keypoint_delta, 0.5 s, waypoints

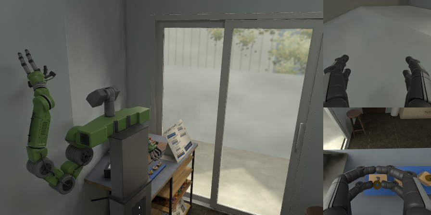R 1 1019 1930, 61 73 -30, -43 0 -90, 0, tips 18 -9 130, 18 4 130, -18 15 130, -18 -17 130. L -641 148 1283, -40 -68 61, 17 60 78, 126, tips 18 74 147, 18 -74 147, -18 -74 147, -18 74 147. Base. Camera 1099, 0 28 96, 100 -2 0

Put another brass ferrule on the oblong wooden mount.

R506502484514492514518492512t500502499i500498499m500497499r500502499 L500500499i500500500m500500500r500500500
